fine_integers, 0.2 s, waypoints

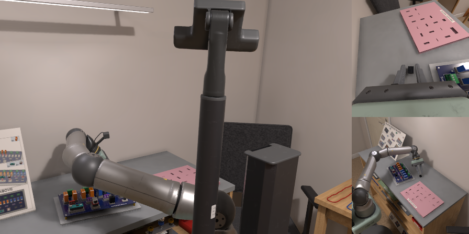R 612 8 49, -19 -68 -71, -97 26 0, 25. Base. Camera -530 623 625, 75 -61 -25, -62 -78 4
61210,769,4924,14934,-19473,6064,2548,0,0,0

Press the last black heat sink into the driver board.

61271,720,4407,14042,-19888,5746,2548,4,-15,1
